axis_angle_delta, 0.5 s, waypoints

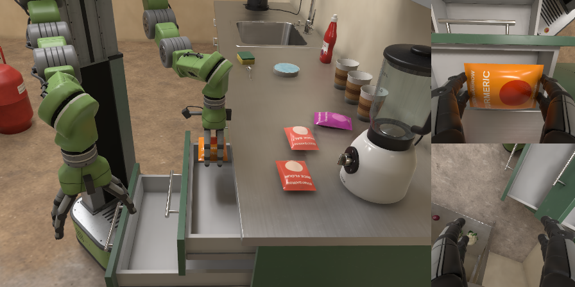R 642 -414 979, 0 0 -100, 31 95 0, 126, tips 18 -74 147, 18 74 147, -18 74 147, -18 -74 147. L 592 1 918, 0 0 -100, -70 71 0, 121, tips 18 69 147, 18 -68 147, -18 -68 147, -18 69 147. Camera 1154 -616 1515, -55 61 -57, 73 68 3

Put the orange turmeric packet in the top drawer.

right position: 0.0 -0.1 -0.7; rotation: -0.87 -0.46 -0.17 0.1
left position: 0.0 0.0 -0.7; gripper: 10.6; thumb: 0.0 -0.4 0.1; index: 0.0 1.0 0.2; middle: 0.0 0.9 0.2; ring: 0.0 -1.2 0.3
